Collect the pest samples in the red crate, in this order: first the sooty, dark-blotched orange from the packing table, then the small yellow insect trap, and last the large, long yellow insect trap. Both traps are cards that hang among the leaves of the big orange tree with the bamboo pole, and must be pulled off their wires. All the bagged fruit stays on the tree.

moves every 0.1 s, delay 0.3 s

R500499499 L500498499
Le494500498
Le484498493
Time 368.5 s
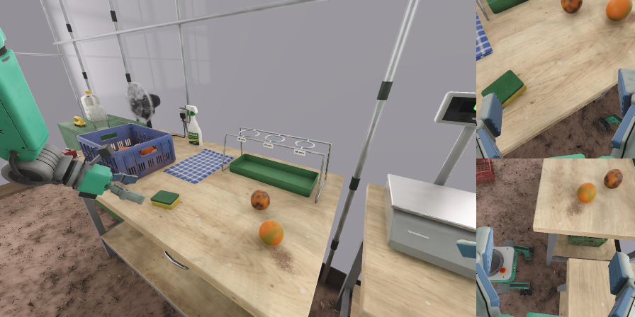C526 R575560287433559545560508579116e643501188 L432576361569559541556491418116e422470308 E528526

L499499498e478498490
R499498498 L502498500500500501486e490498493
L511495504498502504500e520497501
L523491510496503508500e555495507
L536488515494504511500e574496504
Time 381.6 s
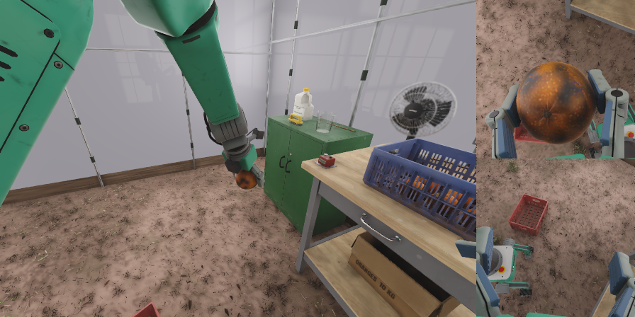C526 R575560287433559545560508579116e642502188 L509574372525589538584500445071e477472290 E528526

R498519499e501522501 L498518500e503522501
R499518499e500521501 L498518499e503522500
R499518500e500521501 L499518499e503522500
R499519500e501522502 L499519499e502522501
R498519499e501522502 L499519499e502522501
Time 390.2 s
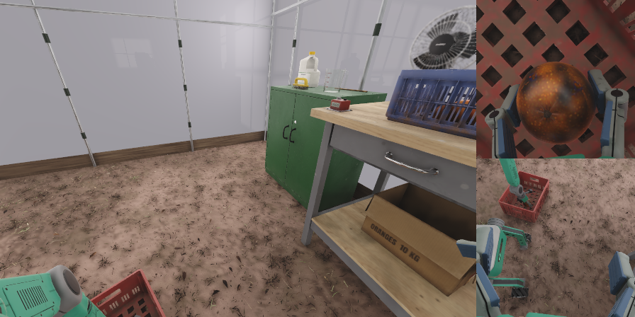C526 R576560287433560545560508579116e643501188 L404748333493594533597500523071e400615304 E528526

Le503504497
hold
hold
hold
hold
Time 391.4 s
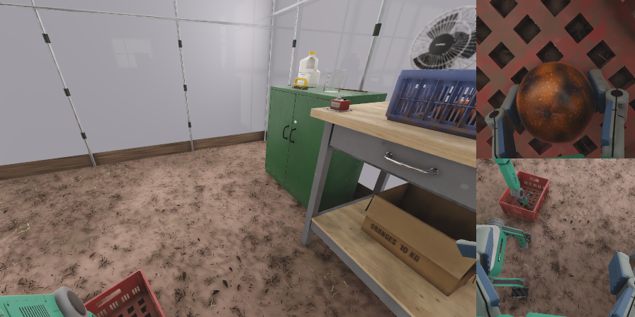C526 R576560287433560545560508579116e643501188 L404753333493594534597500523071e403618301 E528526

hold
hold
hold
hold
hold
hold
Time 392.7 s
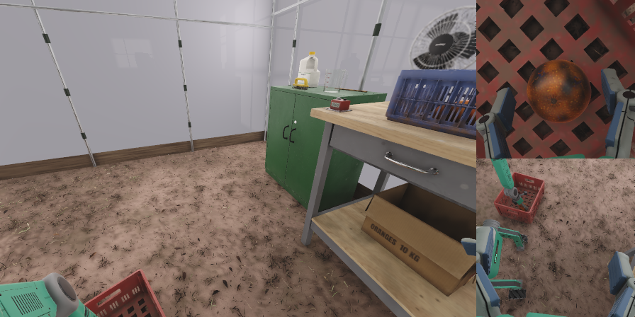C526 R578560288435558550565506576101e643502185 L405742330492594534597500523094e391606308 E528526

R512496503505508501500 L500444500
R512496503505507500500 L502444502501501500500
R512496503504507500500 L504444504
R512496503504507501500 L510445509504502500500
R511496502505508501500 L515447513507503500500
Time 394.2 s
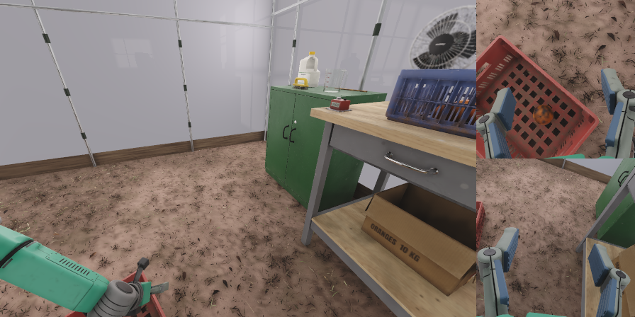C526 R597555294461537584590494544080e644506173 L429664350500576565600495505094e367565315 E528526

R512497503505508501500 L534459522516506500500
R512496503505508501500 L534459519516505500500
R511495502505507501500e499498502 L535458516516504500500
R511496502504507501500e500498502 L536457513517504500500
R511496503504507500500e501500503 L536456509518503500500
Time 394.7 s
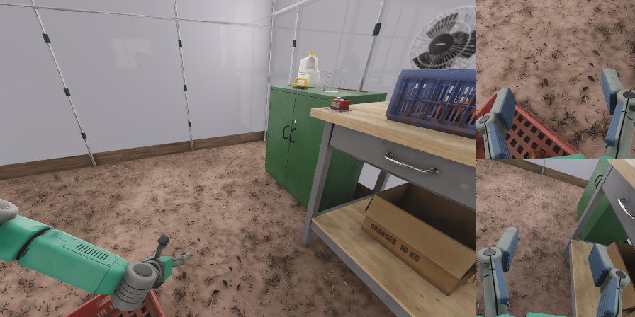C526 R603554296473530592595492531080e644507172 L447643363509556582600496492094e372566321 E528526

R511497503505507500500e502502503 L537456506519502500500
R512497502505508501500 L537457501520502500500e527517514
R512496502504508501500 L536457498520501499500
R511495503504507501500 L535457494520500499500
R511496503505507501500 L535458491520500499500
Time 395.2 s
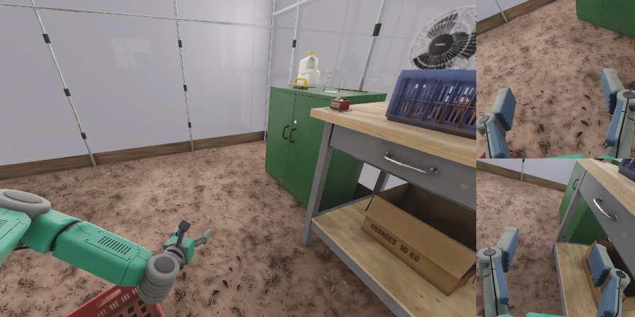C526 R609553298484521596598492518080e644507173 L467621368514528595599500486094e384572328 E528526

R512496502505507501500 L535459488520499499500
R511496502505507501500 L534460485520499499500e540514512
R511496503505508501500 L532461483520498499500e536521505
R511496503505508500500 L531462481520498499500e533528497
R511495502504507500500 L531463479520497499500e532532492
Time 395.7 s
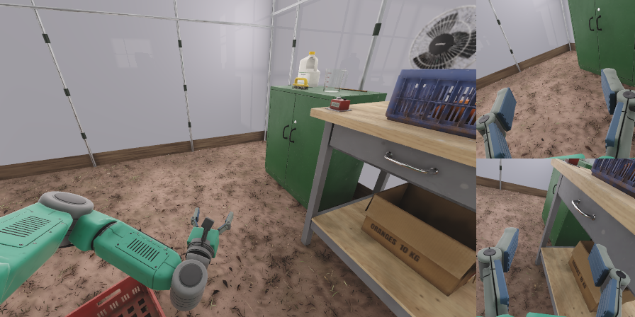C526 R616552300497513599600493504080e645509175 L486599364514492599599504487094e403579336 E528526

R511496502504507501500 L531463478520497498500e532532490
R511496503505507501500 L530464477519497498500e532531488
R510496503505507501500 L530464477519498499500e531529486
R510496502505508501500 L531464477520498499500e532525485
R511496502505508500500 L530464477520497499500e534513493
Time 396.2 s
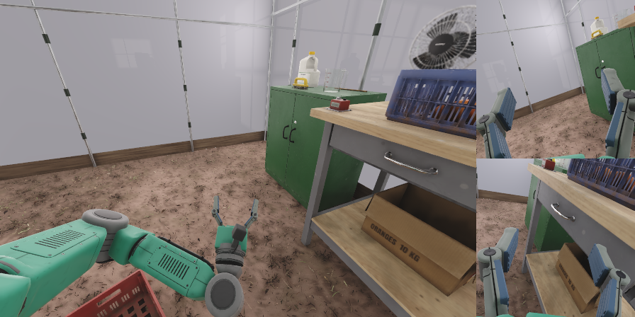C526 R622551302511505599599495489080e646510178 L503579353508458590600504494094e421595332 E528526

R511496503504507500500 L530464477520497499500e537499501
R511496503504507501500 L531463477520498499500e537490506
R510495503505507501500 L530464478520498499500e536487507
R509496502504507501500 L528467479518498499500
R506496501503505500500 L521474484514498499500
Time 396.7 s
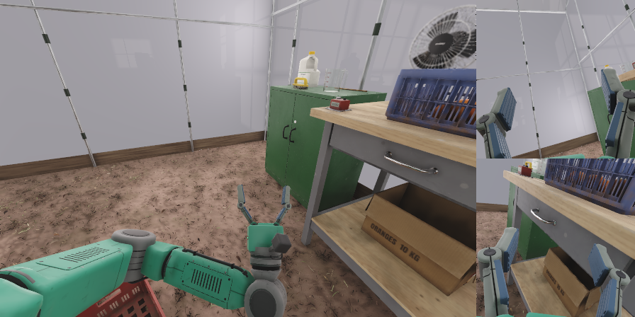C526 R628549303524497597597497476080e646510184 L519560341501429570600503501094e440599330 E528526

R503496501502503500500 L512482489509499499500
R501498501501502500500 L505492495504500500500
hold
hold
R499498499
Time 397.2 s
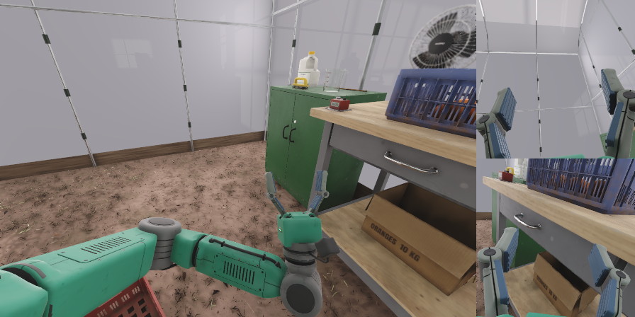C526 R632548304533492594594500467080e646510188 L531547333498414550600500505094e452594332 E528526

hold
hold
R498497499 L498499499
R498496499
hold
L498499500
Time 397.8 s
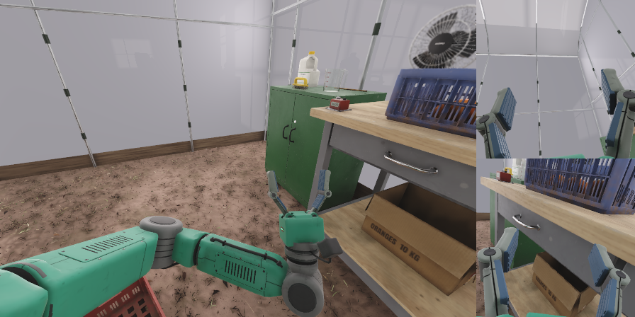C526 R632548304533492594594500466080e646510188 L531547333498413550600500504094e451593332 E528526

hold
hold
E493498
E470491
E440483
E413475
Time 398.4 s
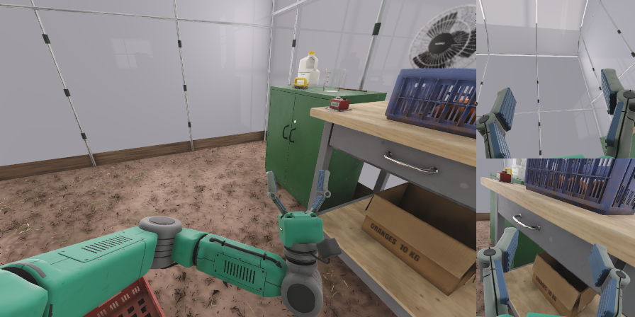C525 R632548305533492594594500467080e646510188 L530547333498413550600500505094e451594332 E527526

E405473
L499498499 E420477
E450485
hold
hold
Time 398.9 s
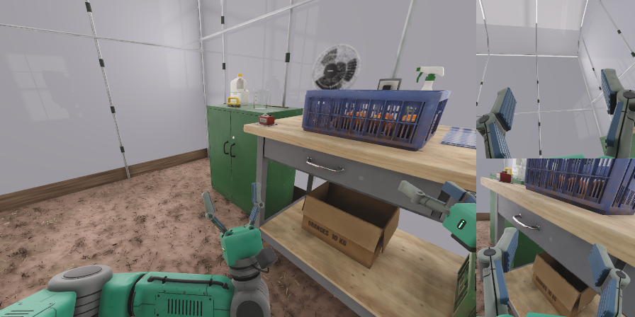C519 R593550349495492600600500505080e651512246 L488549335479413546590500543094e415596305 E505519

hold
hold
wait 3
B497499501
B493499502
B488498504
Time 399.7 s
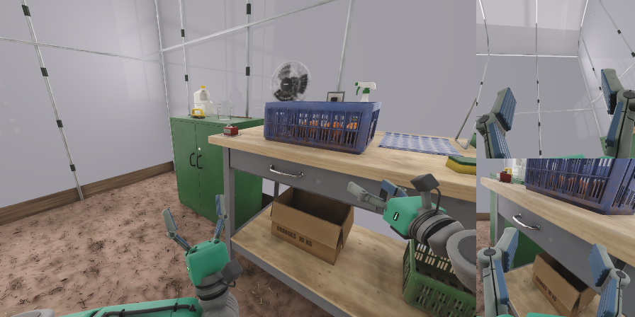C518 R582551356486492599599500514080e649513259 L479550334475413544587500550094e409597297 E500518

B483498505
B478498507
B474497508
B469496509
B465496511
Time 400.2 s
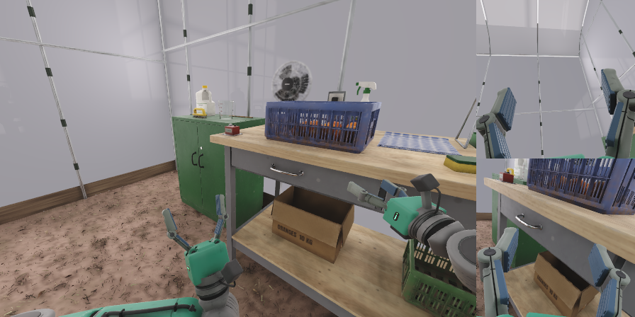C518 R582551356486492599599500514080e649513258 L479550334475413544587500550094e409596295 E500518

B461496512
B458495513
B453494514
B450494515
B446494517
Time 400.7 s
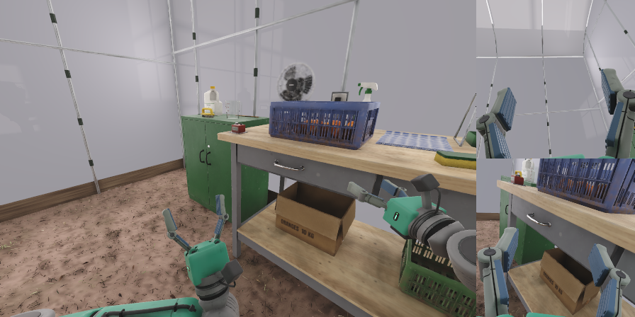C518 R582551356486492599599500514080e649513257 L479550334475414544587500550094e409597294 E500518

B443493518
B440492519
B438492519
B435492520
B432492521
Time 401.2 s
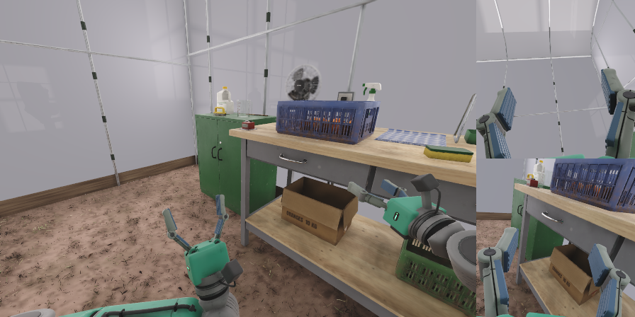C518 R582551356486492599599500514080e649513258 L479550334475414544587500550094e409597297 E500518

B430491521
B428491522
B427491522
B427490522
B426490523
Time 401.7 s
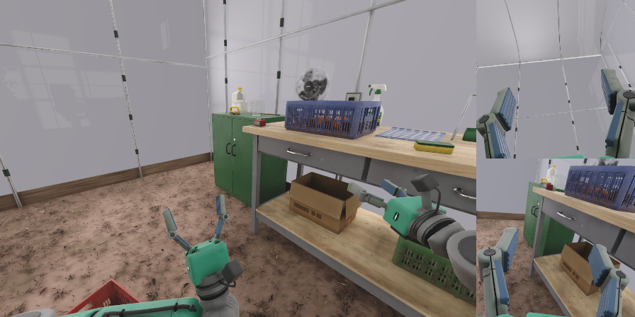C518 R582551356486492599599500514080e649513258 L479550334475414544587500550094e409597297 E500518

B425490524
B425491523
B424490523
B425490523
B425490523
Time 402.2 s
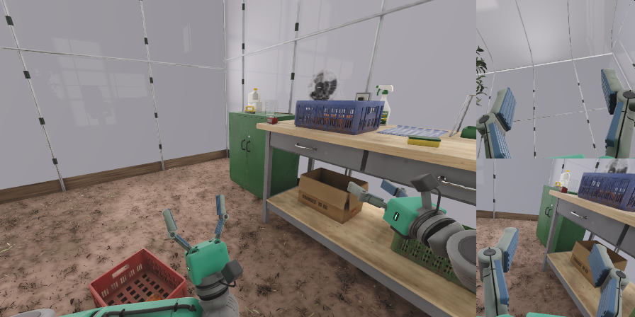C518 R582551356486492599599500514080e649513256 L479550334475413544587500550094e409597292 E500518

B426491523
B428491522
B429491522
B431491521
B432491521
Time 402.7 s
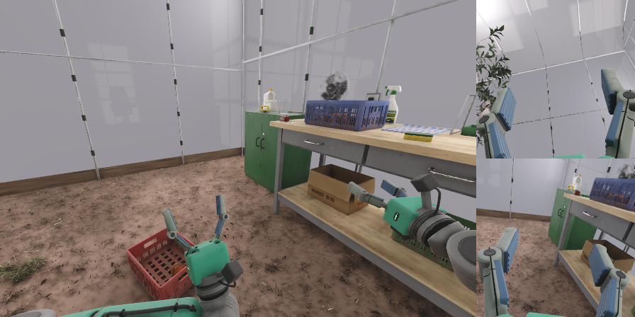C518 R582551356486492599599500514080e649513256 L479550334475413544587501550094e409597292 E500518

B435492520
B438492519
B441493518
B443493518
B446493517
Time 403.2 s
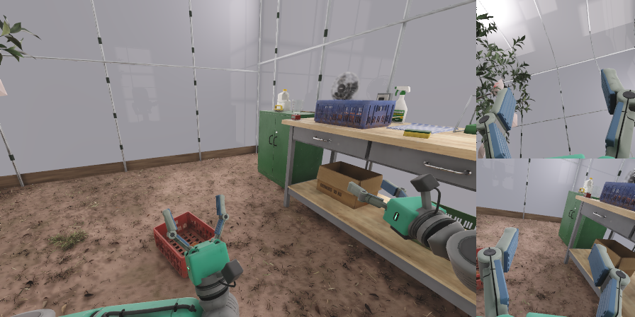C518 R582551356486492599599500514080e649513257 L479550334475413544587501550094e409597293 E500518

B450494515
B454495514
B458495513
B461495512
B465496511
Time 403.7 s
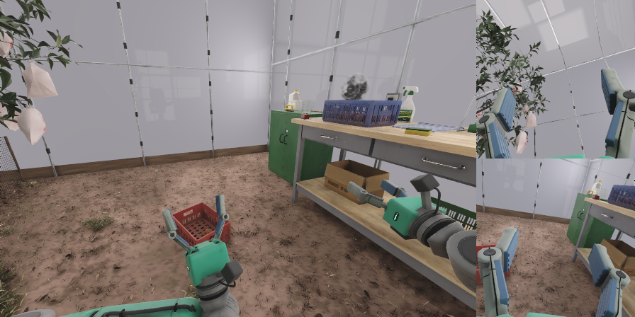C518 R582551356486492599599500514080e649513257 L479550334475413544587501550094e408597294 E500518

B470497509
B475497508
B479497506
B484498505
B488499504
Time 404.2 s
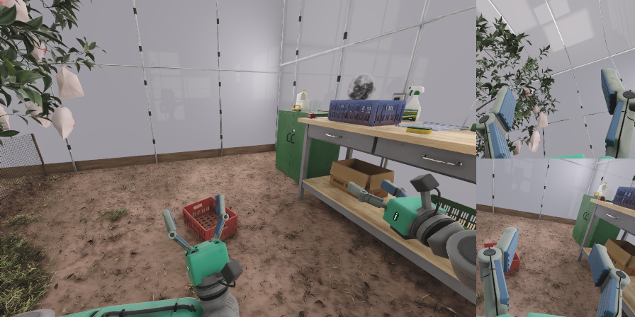C518 R582551356486492599599500514080e649513258 L479550334475413544587500550094e409597296 E500518

B493499502
hold
hold
hold
hold
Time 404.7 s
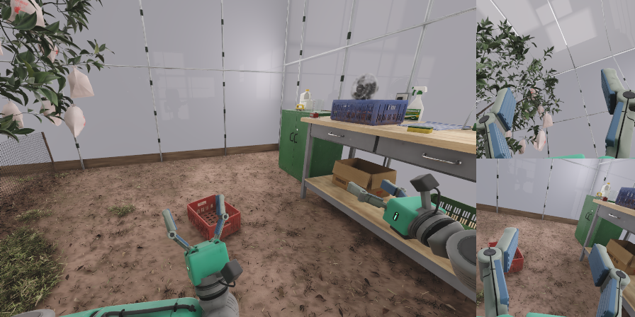C518 R582551356486492599599500514080e649513259 L479550334475414544587500550094e409597297 E500518

hold
hold
B499501501
B496504503
B493508506
B489512510
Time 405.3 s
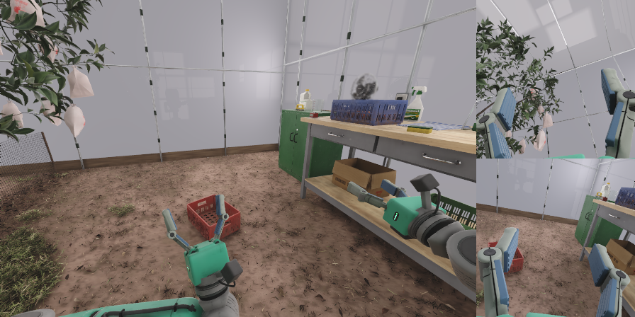C518 R582551356486492599599500514080e649513259 L479550334475413544587500550094e409597297 E500518

B485516513
B481519516
B478522519
B475526522
B472529524
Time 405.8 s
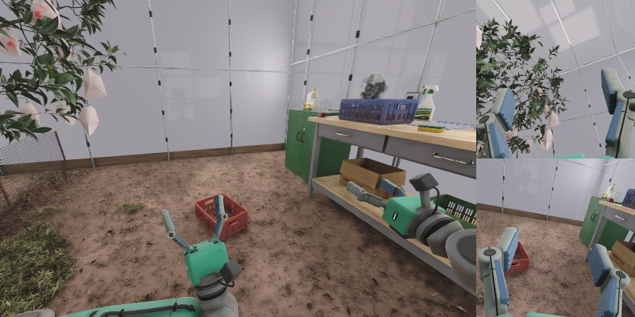C518 R582551356486492599599500514080e648513259 L478550334475413544586500550094e408597297 E500518

B468532527
B465535530
B462538532
B460541534
B457543537
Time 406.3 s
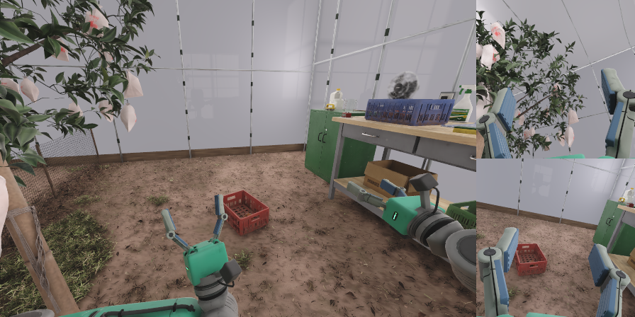C518 R582551356486492599599500514080e648513259 L478550334475413544586500550094e408597297 E500518

B455545539
B453546540
B452548541
B450550543
B449551544
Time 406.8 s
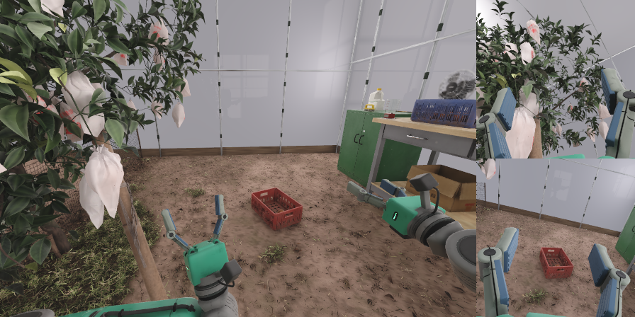C518 R582551356486492599599500514080e651513259 L479550334475414544587500550094e412597301 E500518

B447552545
B447552545
B446553545
B446553546
B447552545
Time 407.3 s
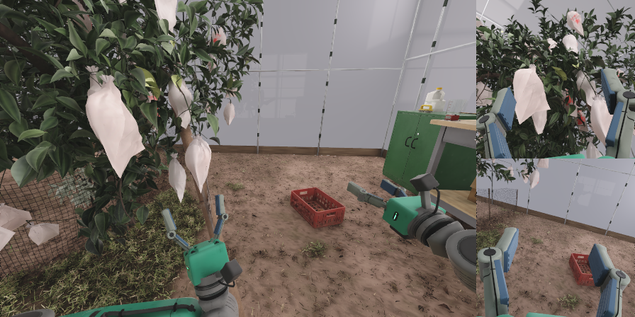C518 R582551356486492599599500514080e652513259 L479550334475413544587500550094e413597301 E500518

B447552545
B447552545
B449551544
B450550543
B452548541
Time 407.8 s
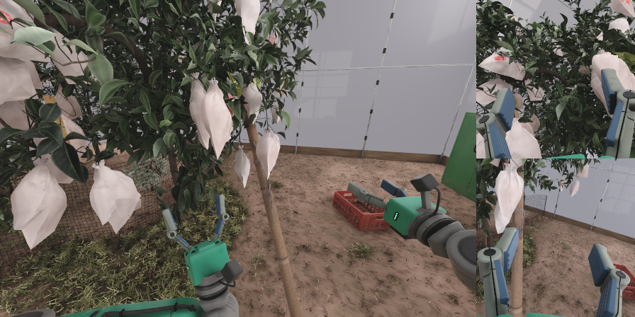C518 R582551356486492599599500514080e649513259 L479550334475413544587500550094e409597297 E500518

B453546540
B455544538
B458542536
B460540534
B463537531
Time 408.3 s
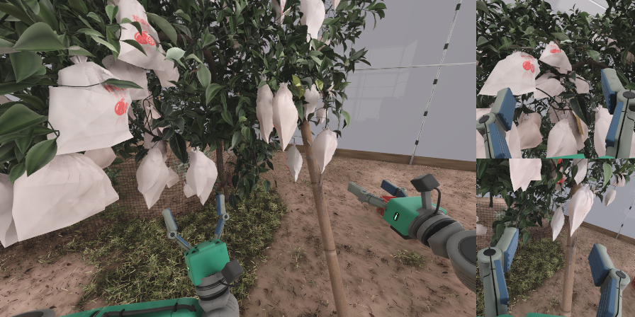C518 R583551356486492599599500514080e649513259 L479550334475414544587500550094e409597297 E500518

B466535529
B469532527
B472529525
B475525522
B479522519
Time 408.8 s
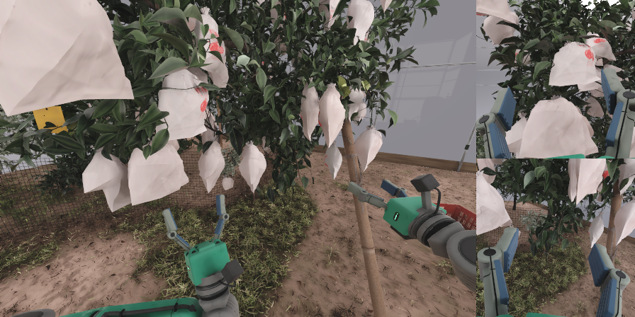C518 R583551356486492599599500514080e649513259 L479550334475414544587500550094e409597297 E500518

B482518515
B486515512
B490511509
B493507506
hold
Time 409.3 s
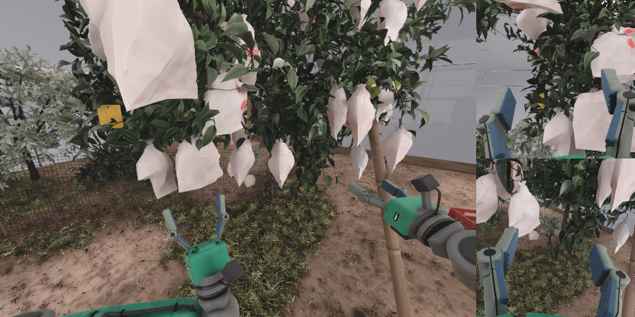C518 R583551356486492599599500514080e649513259 L479550334475413544587500550094e409597297 E500518

hold
hold
hold
hold
hold
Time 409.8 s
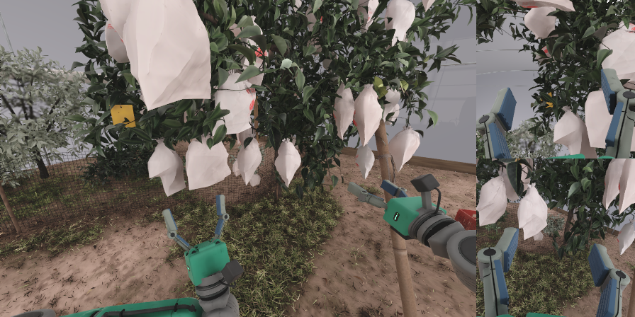C518 R582551356486492599599500514080e649513258 L479550334475414544587501550094e409597297 E500518

hold
B500503499
B501510496
B502519493
B503528490
B503537488
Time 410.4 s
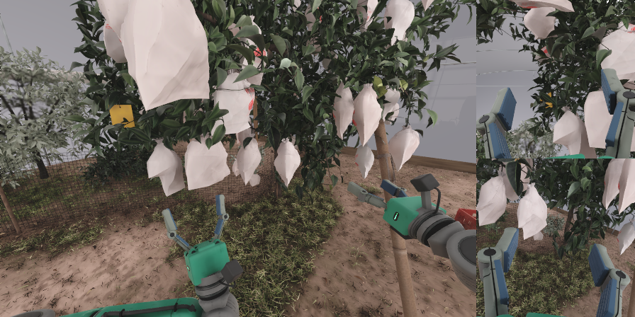C518 R582551356486492599599500514080e647513259 L479550334475413544587501550094e407597297 E500518

B504544485
B505550482
B506555480
B506560479
B507564477
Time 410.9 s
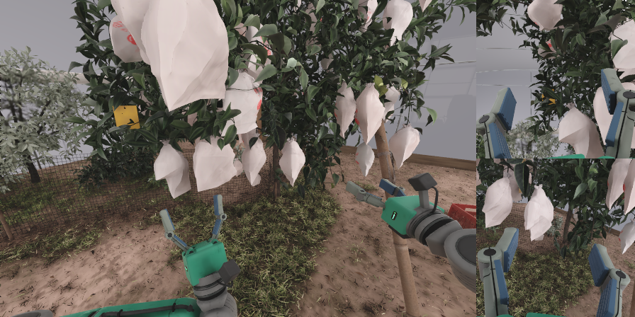C518 R581551356486492599599500514080e644512259 L478550334475414544586500550094e404597298 E500518

B507567476
B508570475
B508571475
B508571475
B507569475
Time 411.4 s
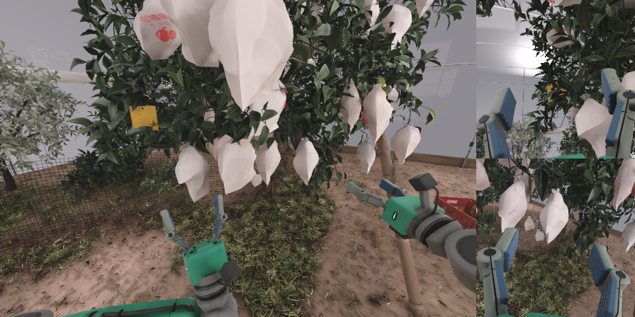C518 R581551356486492599599500514080e644513258 L478550334475414544586500550094e404597298 E500518

B507566476
B507563477
B506558479
B505553481
B505547483
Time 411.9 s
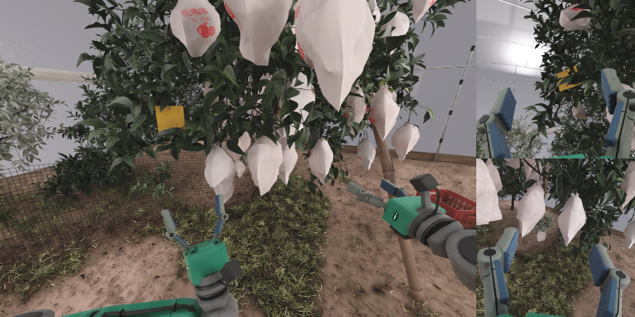C518 R582551356486492599599500514080e646513258 L479550334475414544587500550094e406597298 E500518

B504540486
B503533489
B502525491
B502516494
B501507498
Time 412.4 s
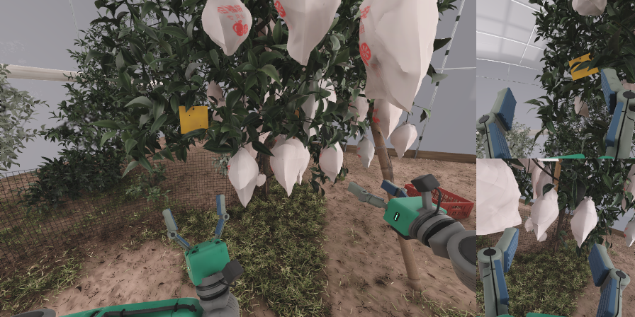C518 R583551356486492599599500514080e648513258 L480550334475414544587500550094e409597297 E500518

hold
hold
hold
hold
hold
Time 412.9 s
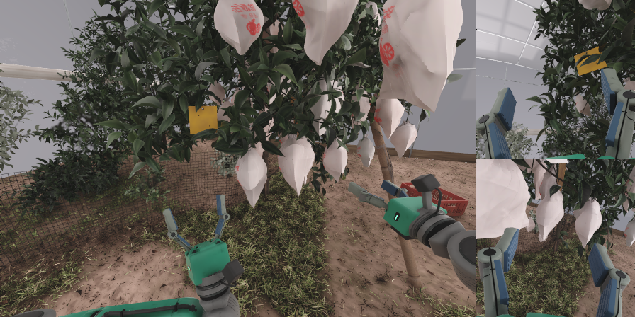C518 R583551356486492599599500514080e650513258 L480550334475413544587500550094e410597297 E500518

L497498504501497501460
L496497509502493503460
L496496515504488506460
L496495519505485507500
L495494521505484508460
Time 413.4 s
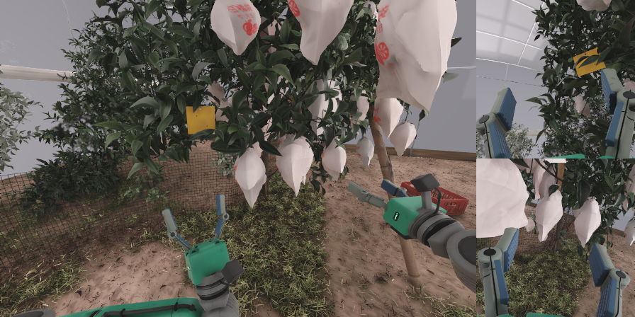C518 R582551356486492599599500514080e649513259 L479550335475413543586501552093e409596297 E500518

L495495521505484508460
L495495521505484508474
L496495522504484507500e506493505
L496494521504484507500e507494505
L495495521504483508500e507492506
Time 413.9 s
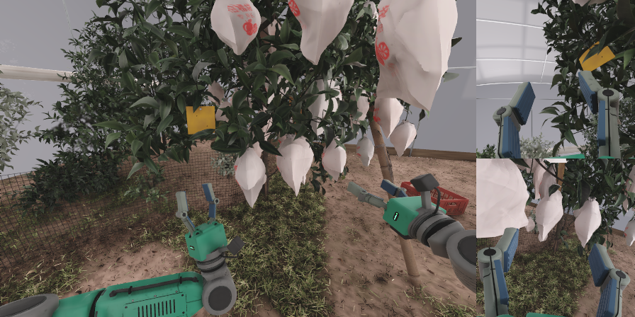C518 R582551356486492599599500514080e649513259 L477548346478406527566506575054e410590301 E500518

L495495521505483508500e507490506
L495495522505484508500e509490506
L496495522505484508500e511491506
L496495521504484508500
L495495520504484508500
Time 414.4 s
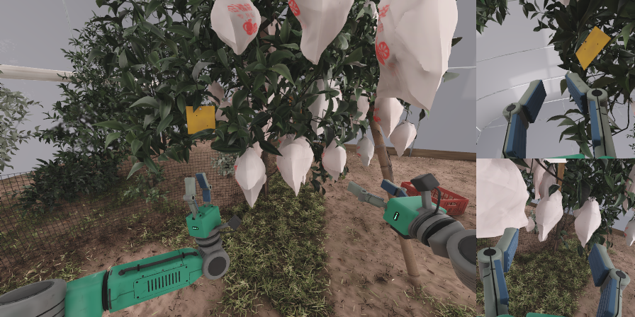C518 R582551356486492599599500514080e649513259 L475546358486402512539506592027e414585304 E500518

L495495519504485507500
L497496515503489505500
L498497509502493503500
L498497503
L498498500500499500500
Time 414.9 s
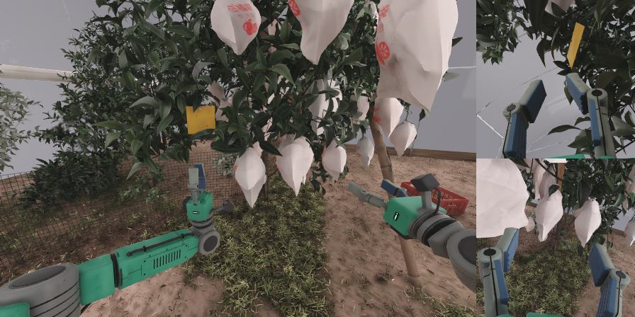C518 R582551356486492599599500514080e649513258 L473544370498400501510501599027e419580307 E500518

L499499499
hold
L499497499
L499491501500498500500
L498482504500496500500
L498472508500495500500
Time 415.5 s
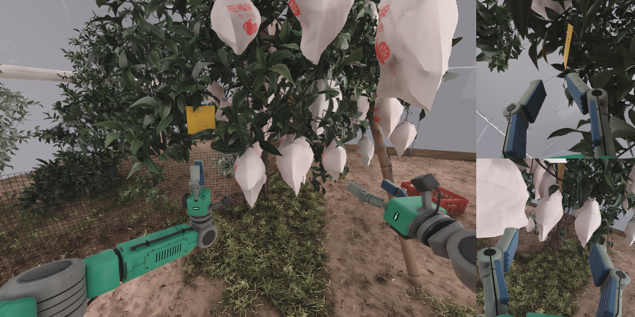C518 R582551356486492599599500514080e649513258 L473544371500400500506500600027e420579308 E500518

L497465509500494500500e503486505
L498464506500495500500e501487504
L498465503499497500500
L499467501
L499469500
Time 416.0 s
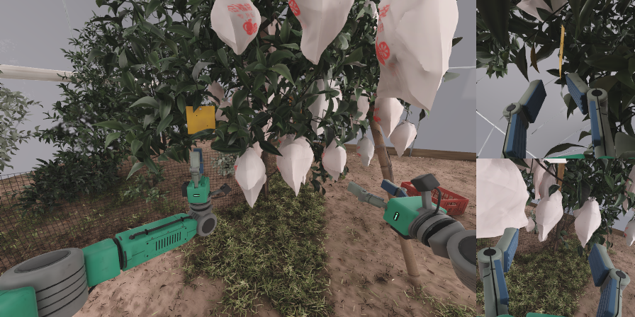C518 R582551356486492599599500514080e649513258 L472531375500400500498500600027e419573310 E500518

L499477499
L498485499
L499492499
L499496498
hold
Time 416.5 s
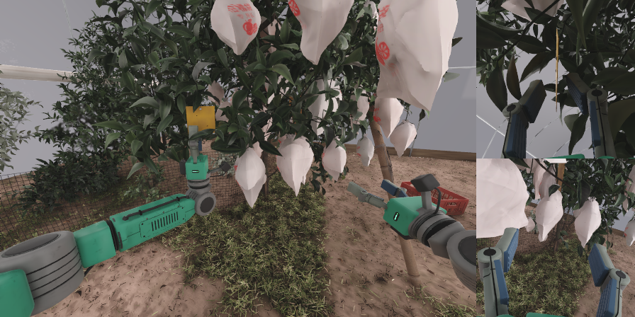C518 R582551356486492599599500514080e649513258 L472517376500400501496501600027e417566311 E500518

hold
L499499499500500500473
hold
hold
hold
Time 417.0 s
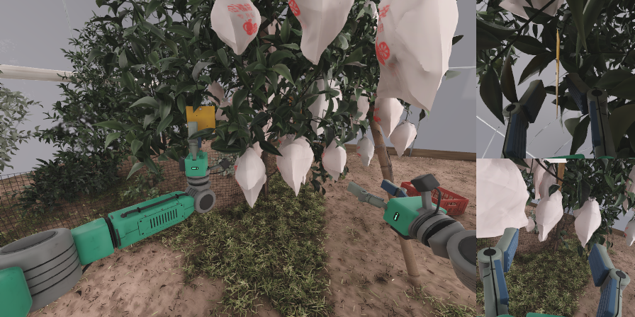C518 R582551356486492599599500514080e649513258 L472516376500400501496501600027e417566311 E500518

hold
hold
hold
hold
L499503499
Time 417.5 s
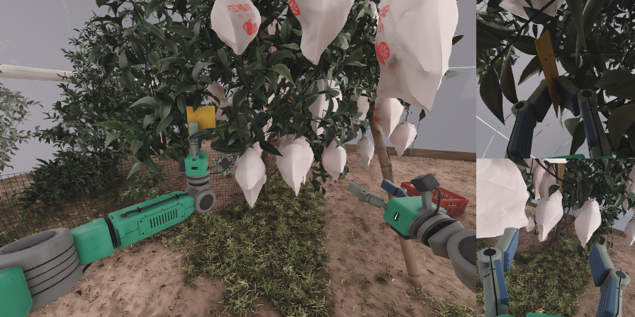C518 R582551356486492599599500514080e649513258 L472516376500400501496501600002e417566311 E500518

L499510499
L499522499e507514498
L499529498e510518497
L499538498e512520496
L498543498500500500500e512521495
L494546495497500500500
L487545491492501500500
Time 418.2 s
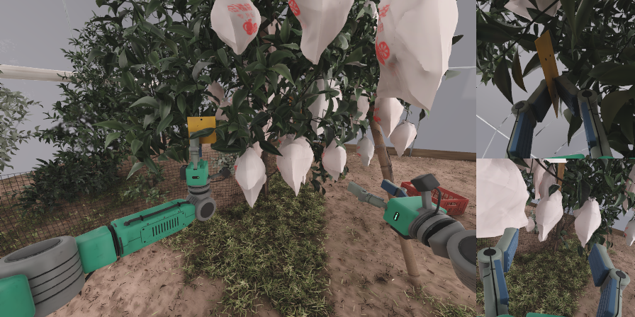C518 R582551356486492599599500514080e649513258 L472527376500400501496501600002e419573310 E500518

L479537487487503501500
L475529483484504501500
L473522481482504501500e448517476
L473518481482504502500e449513474
L473516482483504502500
